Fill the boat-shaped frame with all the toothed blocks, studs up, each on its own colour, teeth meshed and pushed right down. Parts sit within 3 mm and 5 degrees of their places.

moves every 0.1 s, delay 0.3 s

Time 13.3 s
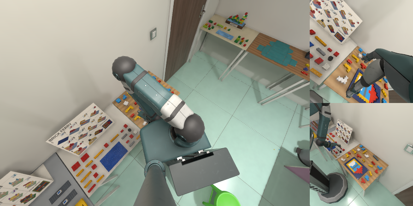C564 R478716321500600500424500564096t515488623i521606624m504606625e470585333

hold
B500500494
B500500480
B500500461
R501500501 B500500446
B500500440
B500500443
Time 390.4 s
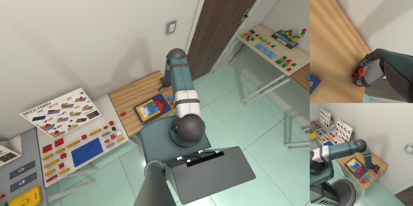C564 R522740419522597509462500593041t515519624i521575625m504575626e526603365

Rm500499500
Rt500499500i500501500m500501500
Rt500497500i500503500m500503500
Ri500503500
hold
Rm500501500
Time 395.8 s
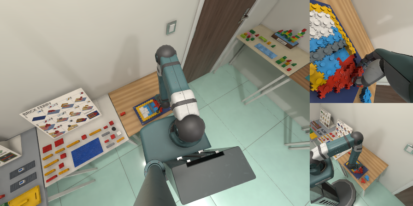C564 R511733369524596516442501582038t517519625i521573626m504572627e512596362

R499501500
R500501499
hold
R501501500
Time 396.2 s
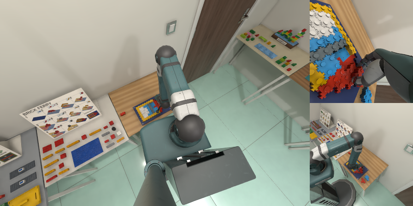C564 R511734369524596516442501581038t517519625i521573626m504572627e512597362

R501502500
R501503500
R500504500
R500505500t498500499i499499499
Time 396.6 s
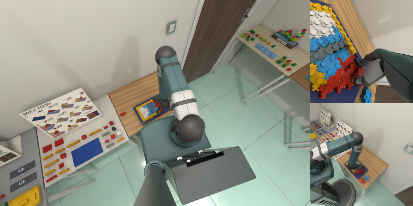C564 R511734369524596516442501582038t517520625i521573626m504573627e512597362

R500504500
Rt497500499i499500499
R500503499t498501500i499498499
R500503499t498501500m500495499
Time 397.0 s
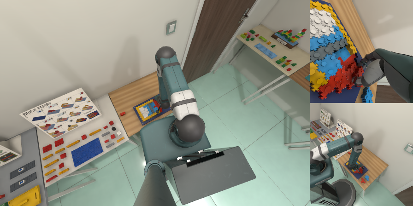C564 R511735369524596516442501582039t516519624i521573625m504572627e513598363

Ri500497500
Rt499501500m500496499
Rt499500500i500499500m500499500
Rt500499500i500501500m500501500
Rt500496500i500504500m500503500
Rt500494501i500506500m500505500
Rt499491501i500508500m501511499
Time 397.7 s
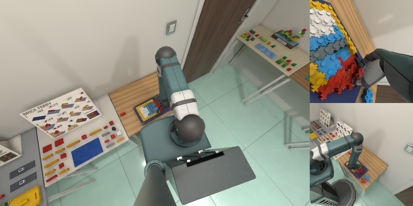C564 R511735369524596516442501582039t516518624i521573625m504572627e513598363

Rt499489501i500504500m501508499
Rt499488501i500502500m500504499
Rt498486501
Rt498485500
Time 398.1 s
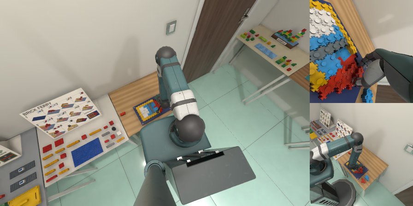C564 R511735369524596516442501582047t516518624i521580625m504580626e513598363

R500501498t497484500
R501490498t497483500m500499500
R501479497499502501500t497484500
R503479495493512507500t500504500
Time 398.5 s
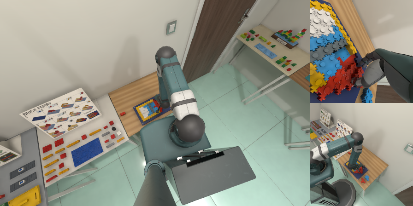C564 R511735370524596516442501582051t517515624i521581625m504582626e513598362

R506488489487523512500t501510500
R508495485484529515500t501511500
R508499485485529514500
R506504490490519508500
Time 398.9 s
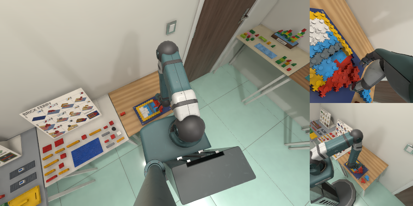C564 R512728366517598503457505590059t515506624i521581625m504581626e515588361

R502508497
R501509500
R501509500500500500500
R500508500
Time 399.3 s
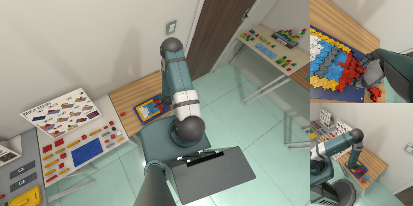C564 R514729361503599486482514597054t515512624i521581625m504581626e518587362

R500510500
R500513499
R500513499
R500513498
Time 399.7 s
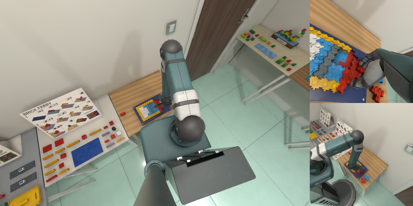C564 R514732362502599487482514597052t515512624i521580625m504580625e518590363

R500515498i501503501m501503501
R501515497
Ri501506502m501506502
hold
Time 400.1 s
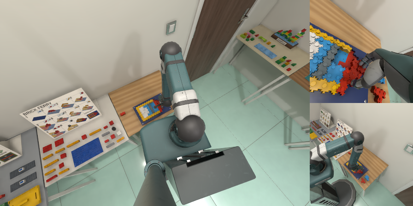C564 R513733363502599489482511598050t515512624i521577624m504578624e517593364

Ri501507502m500507502
Ri501508502m500507503
R500513498m500507503
R500514498i501508501m500508502
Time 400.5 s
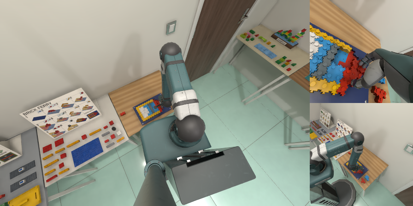C564 R514734363501599490482510598050t515512624i521578625m504578624e517593364

Ri501509501m500508502
R501515497i501510501m500509502
hold
R502515499i501510501m500509503
R501516500
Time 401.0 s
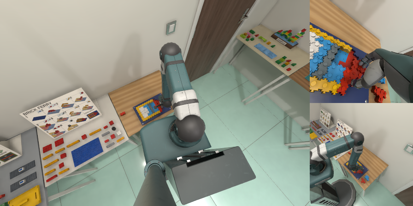C564 R514734363501600490482510598051t515512624i521579625m504579625e517594364

Ri501510501
R500515500i501511501m500509503
R500514499
Rm499509502
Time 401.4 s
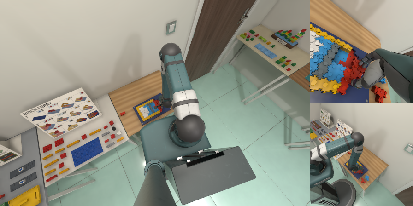C564 R514734363501599490482510598052t515512624i521579625m504580625e517594364

Ri501512500
Ri501512500
hold
R501512499t500506500i501500500m499498501
R501501500t500511500i501496500m500490500
R499491499t500505500i500495500m500489500
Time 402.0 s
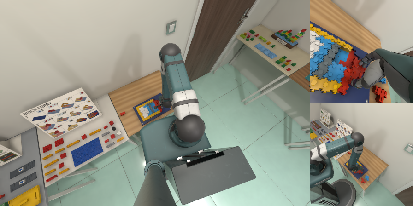C564 R514735363501599490482510598053t515513624i521580626m504582625e517594364

R489489497497497500500t500504500i500495500m500494500
R476493493499494501500t500503500i500494500m500501500
R461499491500492503500t500503500i500495500m500503500
R449501489501490504500t500499500i500498500m500498500
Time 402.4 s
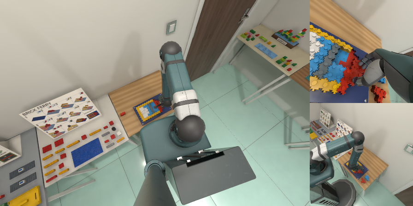C564 R512732361502599487481513597039t515520624i521575626m504573626e516590362

R442501486501489505500t500505499i500496499m500494499
R439501485501489506500t500502500m500499500
R440501485501489506500t501509499i500493499m500499499
R441501486500490506500t500502500i500499500m500499500
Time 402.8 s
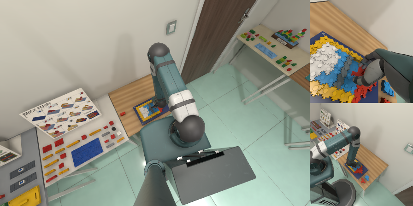C564 R493732357499599488467511594035t515522624i521571625m504572625e499591356

R440501486500491507500t500498500i500503500
R438500485500492507500i500504501
R437500485499493507500
R438501485499494507500
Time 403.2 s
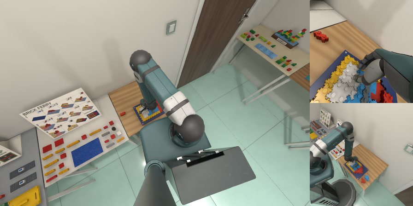C564 R468732352492599488453507588027t516526624i521568625m504571625e481591345

R441501485499495507500
R446501486499496507500
R456500489499497506500
R468500492499498504500
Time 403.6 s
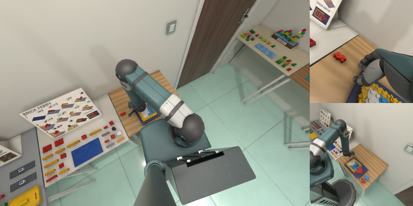C564 R443732346484598485444503583032t515523624i521570626m504570625e468592333

R482500496
hold
R500500499500500501500
hold
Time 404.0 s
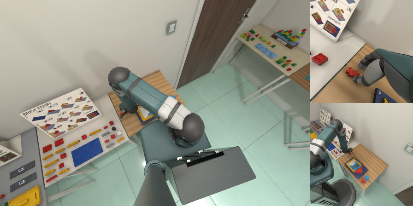C564 R428732343479596483441501581032t515523624i521570626m504570625e463594327

hold
hold
hold
hold
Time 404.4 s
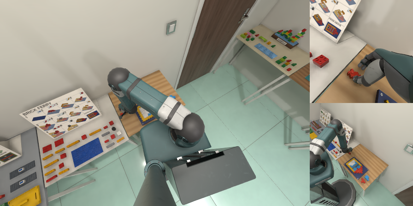C564 R428732342478596483441501581032t515523624i521570626m504570625e463594327

R500508500
R500516500
R500519500
R500516500
R500509500
hold
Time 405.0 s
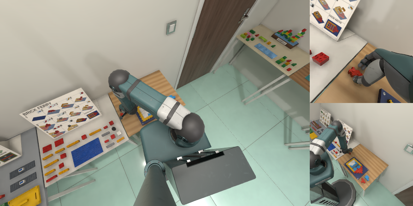C564 R428738342478596483441501581032t515523624i521570626m504570625e463600328

hold
hold
Rt500504500i500495500m500495500
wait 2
Rt500499500m499500500
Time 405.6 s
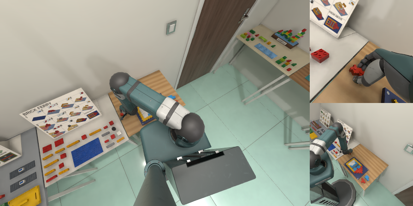C564 R428740342478596483441501581030t515524624i521569626m504569625e462602328

Rt500502500i500497499m500499500
Ri500499500
Rt500502500i500498500
Rt500502500i500498500m500499500
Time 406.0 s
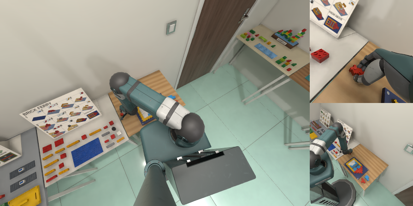C564 R428740342478596483441501581024t515526624i521565625m504566625e462602328

R499500500504494497500t500502500m500499500
R498499499509484493500i500497499m500498499
R498499497516474489500t500503499i500497499
R498499495522466487500t500502500m500499500
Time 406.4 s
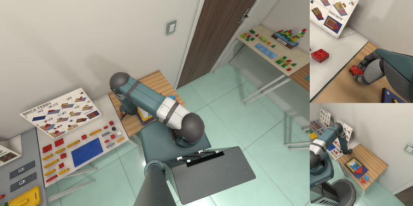C564 R428740342480597485439500579020t515528624i521563625m504564625e462602328

R498500495523464486500t500501500i500498500
R498501496520469487500t500502500
R498501497513478491500t500502500
R499500498506490496500t500501500i500499500
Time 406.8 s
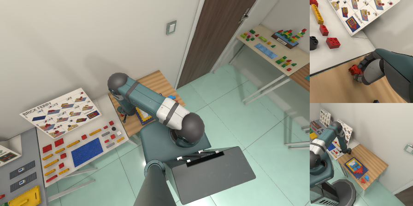C564 R428740342500600509410496544019t515528624i521562625m504563625e461600325

hold
hold
hold
Rt500501500
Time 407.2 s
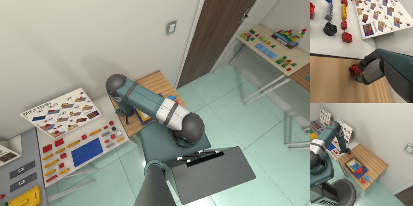C564 R427740341505598521403499525020t515528625i521563626m504563625e460600323

Rt500501500i500499500
Rt500498500i500502500m500502500
Rt500497500i500504500m500504500
Rt500497500
Rt500499500i500504500
Ri500502500
Rt500501500
